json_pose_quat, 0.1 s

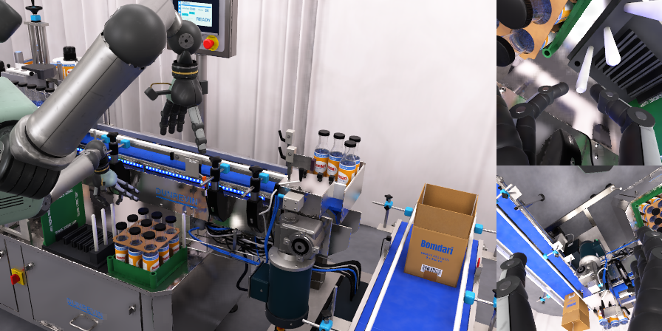R 446 -191 730, 0 1 -100, 0 100 1, 126, tips 0 -75 145, 23 74 147, 0 74 147, -23 74 147. L 493 496 225, 19 2 -98, -87 47 -16, 25, tips 0 22 145, 23 -100 131, 0 -21 147, -23 -103 129. Base. Camera -91 -1161 1146, 55 73 -40, 81 -59 4
{"right": {"position": [0.446, -0.191, 0.730], "rotation": [0.001, 0.000, 1.000, 0.003], "gripper": 0.126, "thumb": [0.000, -0.075, 0.145], "index": [0.023, 0.074, 0.147], "middle": [0.000, 0.074, 0.147], "ring": [-0.023, 0.074, 0.147]}, "left": {"position": [0.493, 0.496, 0.225], "rotation": [0.089, -0.513, 0.853, -0.040], "gripper": 0.025, "thumb": [0.000, 0.022, 0.145], "index": [0.023, -0.100, 0.131], "middle": [0.000, -0.021, 0.147], "ring": [-0.023, -0.103, 0.129]}, "base": [0.000, 0.000, 0.000]}

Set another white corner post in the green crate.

{"right": {"rotation": [0.000, 0.000, 1.000, 0.003]}, "left": {"position": [0.493, 0.496, 0.216], "rotation": [0.090, -0.515, 0.852, -0.039], "index": [0.023, -0.103, 0.128], "middle": [0.000, -0.020, 0.147]}}
